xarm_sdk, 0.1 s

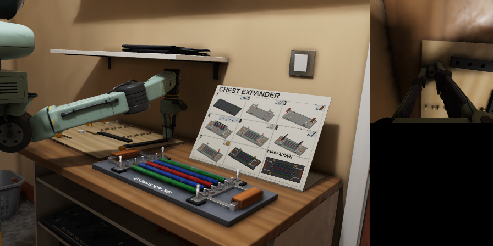R 865 -24 35, 0 0 -100, -100 -1 0, 18. Base. Camera -177 -998 354, 75 64 -19, 66 -75 5
arm.set_servo_cartesian([865.4, -23.6, 35.2, -179.8, 0.1, -89.7])
arm.set_gripper_position(124)
base.move(0.0, 0.0, 0.0)

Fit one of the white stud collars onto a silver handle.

arm.set_servo_cartesian([863.6, -24.6, 36.7, -179.8, 0.1, -89.4])
arm.set_gripper_position(64)
